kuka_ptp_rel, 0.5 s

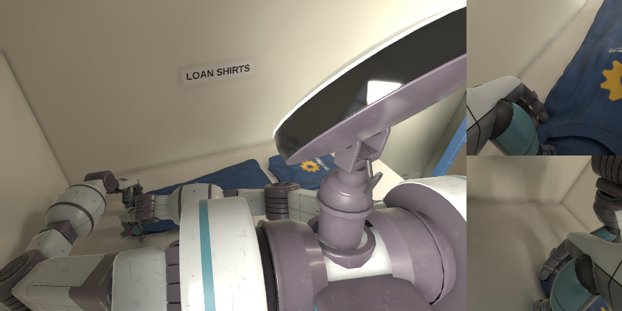R joints 68 -17 -89 67 26 -61 51, 536 493 27, 0 0 -100, 75 66 1, 37, tips 21 30 153, 30 87 154, 6 87 155. L joints 44 60 -40 78 76 -44 -16, 718 530 23, -1 0 -100, -95 32 1, 41, tips 21 -28 153, 30 -91 154, 6 -89 154. Torso joints 538. Base. Camera -197 195 959, 78 -10 -62, -13 -99 -1

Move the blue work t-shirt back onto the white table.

R: PTP_REL {A1 -0.13, A2 0.24, A3 -0.06, A4 0.68, A5 -0.25, A6 -0.38, A7 0.29}
R: GRIP(51.1)
R: SET_thumb({thumb_x 0.1, thumb_y -6.4, thumb_z 0.0})
R: SET_index({index_x 0.1, index_y 7.2, index_z 0.0})
R: SET_middle({middle_x -0.1, middle_y 6.4, middle_z 0.0})
L: PTP_REL {A1 0.44, A2 -0.40, A3 -0.01, A4 -0.55, A5 -0.02, A6 -0.28, A7 -0.29}
L: GRIP(53.7)
L: SET_thumb({thumb_x 0.9, thumb_y 4.7, thumb_z 0.0})
L: SET_index({index_x -0.4, index_y -4.1, index_z -0.1})
L: SET_middle({middle_x 0.0, middle_y -3.8, middle_z 0.0})
